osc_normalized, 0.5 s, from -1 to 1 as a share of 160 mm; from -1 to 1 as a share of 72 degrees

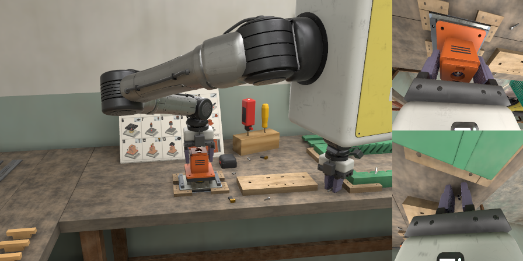R 303 -184 13, 0 0 -100, -95 -33 0, 18. L 493 216 103, 0 0 -100, -22 -98 0, 68. Base. Camera -525 550 564, 90 -29 -32, -31 -95 -2

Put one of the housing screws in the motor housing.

[-0.010, 0.034, 0.143, 0.000, 0.000, 0.000, 0.62, -0.001, 0.000, 0.191, -0.002, 0.004, -0.004, -0.44, 0.000, 0.000, 0.000]
